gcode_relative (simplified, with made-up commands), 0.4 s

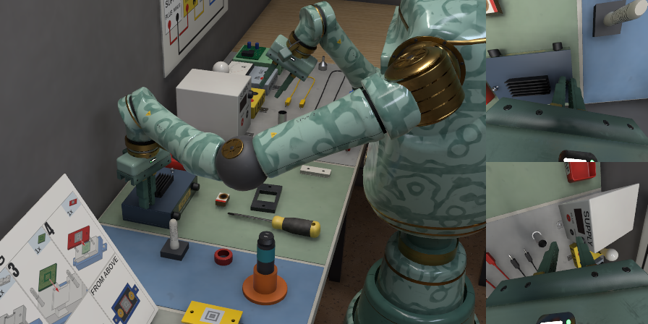R 416 -244 144, 50 0 -87, 87 -2 50, 35. L 575 174 55, 1 1 -100, 34 94 1, 8. Base. Camera 55 1294 900, 23 -82 -52, -96 -27 1

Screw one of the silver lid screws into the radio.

T2 G91 G1 X-0.1 Y-0.1 Z0.4 A-0.2 B0.0 C11.1 S18.8
